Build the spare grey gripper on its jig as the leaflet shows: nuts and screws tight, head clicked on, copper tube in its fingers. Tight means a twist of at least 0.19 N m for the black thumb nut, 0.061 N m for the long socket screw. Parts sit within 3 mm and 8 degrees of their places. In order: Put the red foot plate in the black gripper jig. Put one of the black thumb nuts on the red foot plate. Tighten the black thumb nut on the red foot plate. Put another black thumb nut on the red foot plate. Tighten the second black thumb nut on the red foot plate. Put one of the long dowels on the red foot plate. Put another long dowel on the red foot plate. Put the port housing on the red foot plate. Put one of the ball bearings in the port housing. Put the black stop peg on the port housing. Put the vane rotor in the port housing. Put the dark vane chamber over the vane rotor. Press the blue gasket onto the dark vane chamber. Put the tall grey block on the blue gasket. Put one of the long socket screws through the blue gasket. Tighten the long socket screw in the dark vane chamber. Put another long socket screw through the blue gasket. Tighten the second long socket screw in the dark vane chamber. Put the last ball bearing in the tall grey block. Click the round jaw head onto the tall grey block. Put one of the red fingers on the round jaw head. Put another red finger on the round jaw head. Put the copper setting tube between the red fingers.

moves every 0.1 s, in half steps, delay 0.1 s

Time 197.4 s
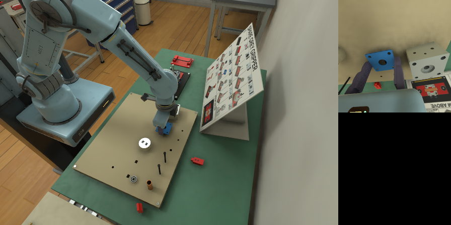C551 R495647362500600501532500595053e440535357

R506420542e463468523
R510436568501502502500e479476533
R511458586500504500500e496486543
R515476600500504500500
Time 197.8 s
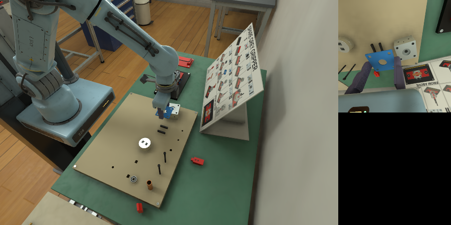C551 R495631371500600500532500595053e433528362

R513484600
R515488598500502500500
R516488602500504500500
R514488602
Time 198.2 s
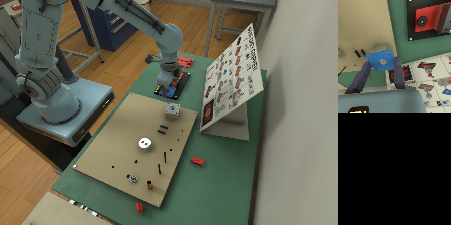C551 R499627392500600500535500594053e436527373

R515488600502502499500
R515488600502504499500
R513488600500504500500
R512490597
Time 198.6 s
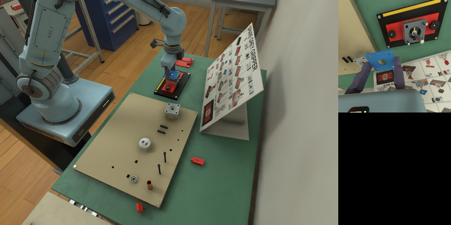C551 R502624415499600500537500593053e440530384

R512494582500502500500
R508508556
R504520526
R502516508
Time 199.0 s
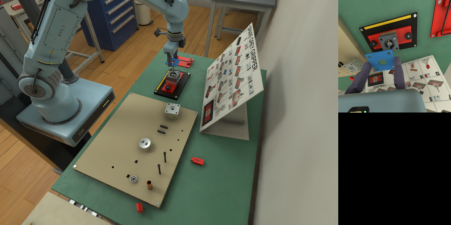C551 R504623432499600500539501592053e444534394

R501508504
hold
hold
hold
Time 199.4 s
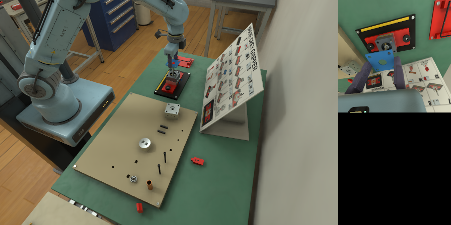C551 R504626434499600500539500592053e445535394

R500522500
R500544500e518516499
R500550500e520520498
R498542501e517516501
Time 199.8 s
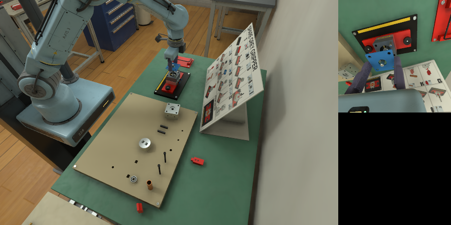C551 R504632434499600500539500592053e447537394

R499532502
R500522500499500498500
hold
R500502500
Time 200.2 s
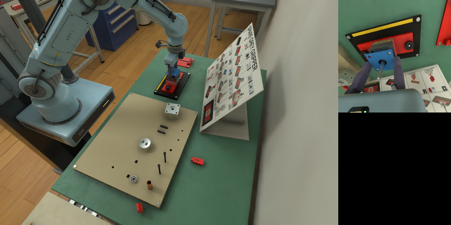C551 R504638434500600500539500592053e450539395

hold
hold
R500514500
R501524502
R501518502
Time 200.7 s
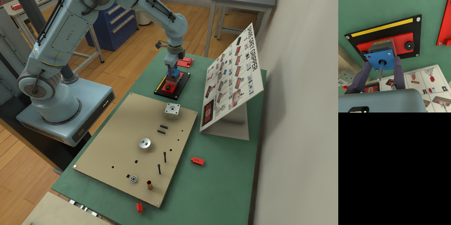C551 R504639434500600500539500592053e450540395

hold
hold
R500500500500500500514
R500500500502500499508
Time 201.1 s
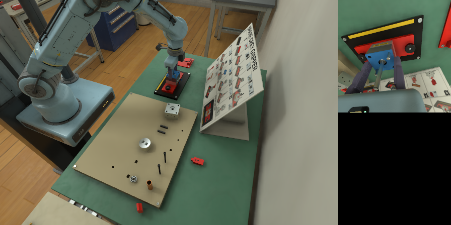C551 R504641434500600500539500592053e451541396

hold
hold
hold
R503498503
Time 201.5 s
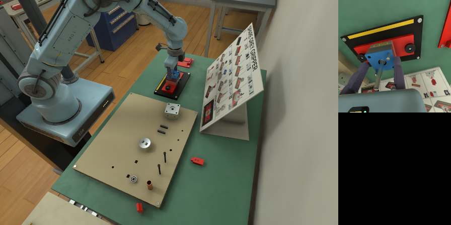C551 R504642434500600501539500592061e451541396

R503480503
R501452502
R498428488
R499416467501498502500
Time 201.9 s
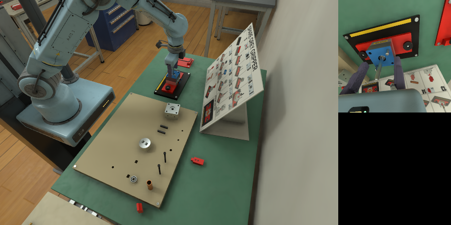C551 R504636435500600500539500592061e449539395

R499428440501494502500
R497454413500490500500
R494480397500488500500
R495492391500490500500
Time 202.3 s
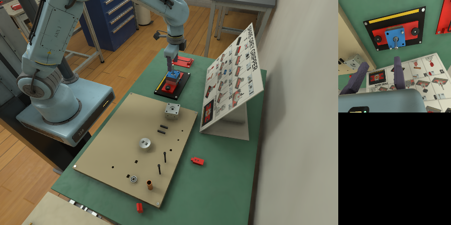C551 R504622422500600501535499594061e441531387

R495498393498490501500
R497500390499490502500
R496510397501490502500e490498445
R497528405500490500500e499506446
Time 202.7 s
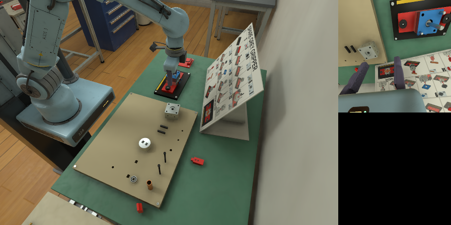C551 R503621398499600500527500596061e437528376

R497550428500492500500
R499568454
R498568480
R500550494
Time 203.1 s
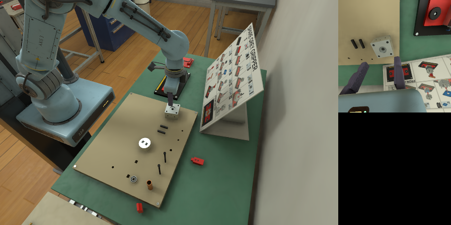C551 R502631382499600501522499598061e439531366

R500530500
R500516500
hold
hold
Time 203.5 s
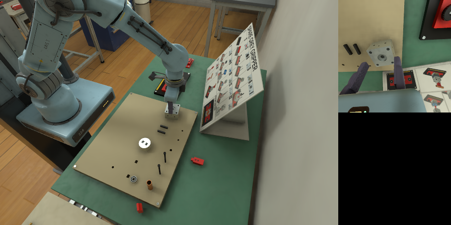C551 R502639381499600501522499598061e443534366

hold
R500516500
R499532498
R499534496500502500500
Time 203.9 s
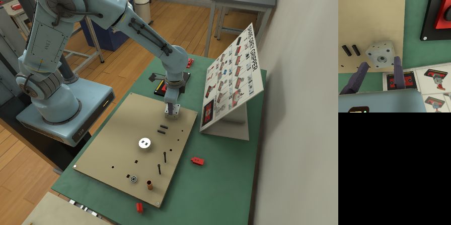C551 R502641381499600501522499598061e444535366

R499524496
R499512498
R500504500
hold
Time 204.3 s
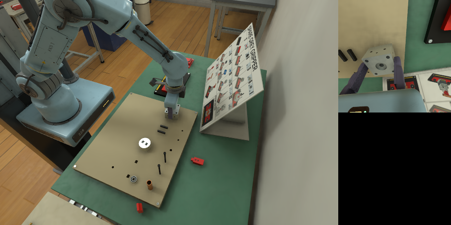C551 R502646381499600501523499597061e446537365

R500502500500500500460
R500500500500500500460
R500500500500500500460
R500500500500500500460
R500500500500500500490
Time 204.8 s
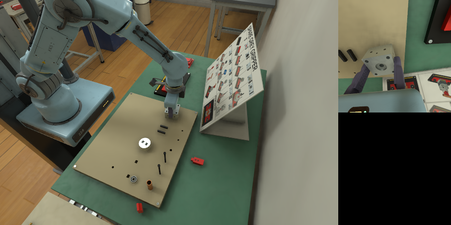C551 R502646381499600501523499597054e446537365

R500500500500500500490
R500500500500500500490
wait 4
R500472508
R500444521
R502434548498504499500
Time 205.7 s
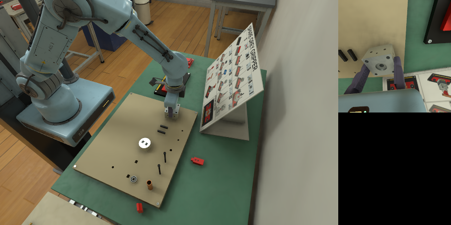C551 R502644381499600501523499597054e445536366

R503440574498508501500
R504446591500508500500
R505452593500508500500
R505454594500510500500
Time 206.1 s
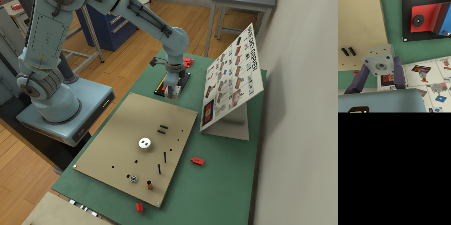C551 R503630396499600500527500596054e441531374

R505454594500510500500
R503454595500508500500e499500540
R503458593500508500500
R504468591500508500500
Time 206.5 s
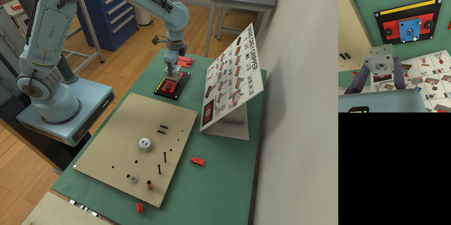C551 R504620417499600500534500594054e440530385

R503484580500508500500
R502508549
R501522518
R501518502
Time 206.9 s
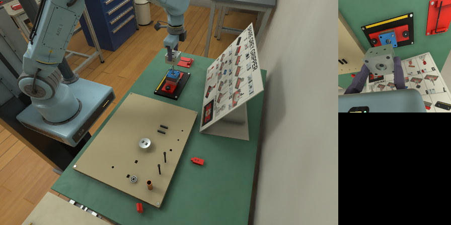C551 R504617433499600500539500592054e442532393

R500506500
R498502501
hold
R500498500
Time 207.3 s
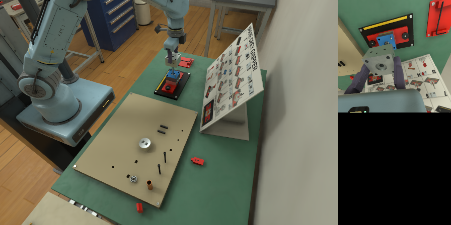C551 R504620434499600500539500592054e443533394

hold
hold
R500504500
R501508502
R501514502
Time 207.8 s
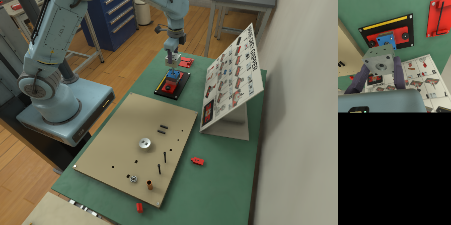C551 R504621434499600500539500592054e443533394

R498516501
hold
hold
R500498500
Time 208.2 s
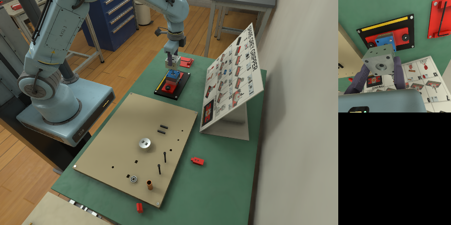C551 R504623434499600500539500592054e444534394

hold
R500502500
R500514500
R500528500501502502500
R499532498
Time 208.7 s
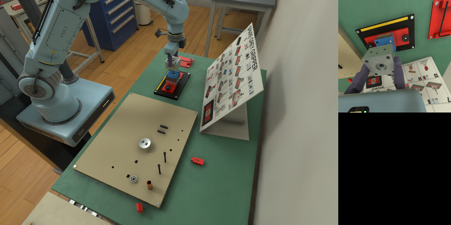C551 R504626434499600500539500592054e445535394

R499530498500500500500
R500522500
R500516500
hold
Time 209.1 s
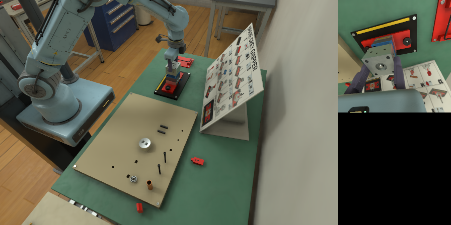C551 R504632434499600501540500592054e447537395

hold
hold
R500510500
R500520500
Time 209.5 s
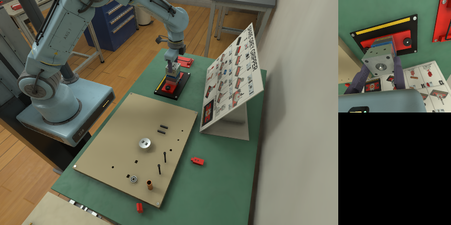C551 R504633434499600501540500592054e448537395

R498516501
hold
hold
R500500500
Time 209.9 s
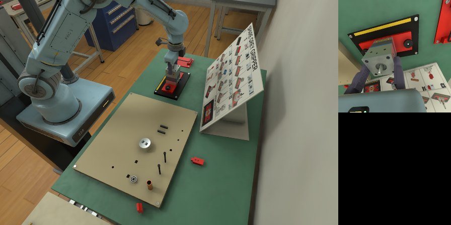C551 R504635434499600501540500592054e449539395

R500502500500500500515
R500502500500500500507
hold
hold
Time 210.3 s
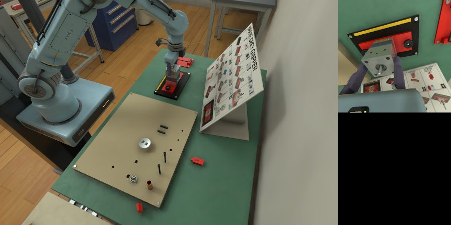C551 R504636434499600501540500592061e449539395

R500496500
R501478502
R502456499
R499442475500494500500
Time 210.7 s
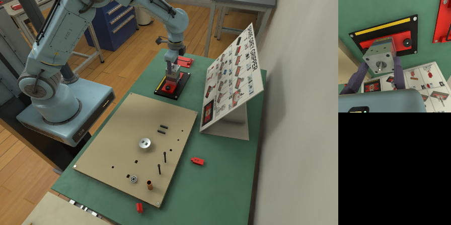C551 R504632434499600501540500592061e448538395

R496444443500488500500
R491466415500484500500
R489490401500480500460
R489500393500478500460
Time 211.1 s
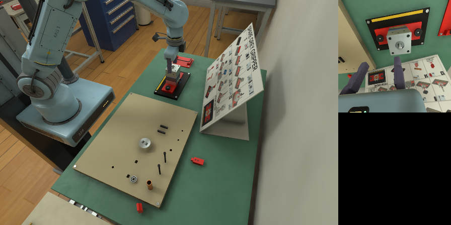C551 R503623420499600501530500595061e442532388

R489502393500478500460e481488437
R489502395498478501468
R490500390498478501500
R489500395500478500500
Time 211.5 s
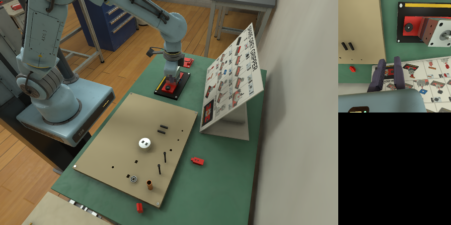C551 R501623396499600500514500599016e437528374

R489500393500478500500
R489502393500478500500
R488502391500478500500
R489500393500478500500
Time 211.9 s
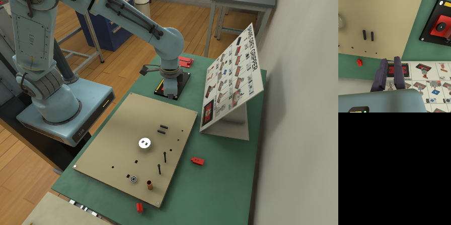C551 R499623373500600501496499600015e432527363

R489500393498478501500
R489500393498478501500
R489502393500478500500
R489502393500478500500e485514442
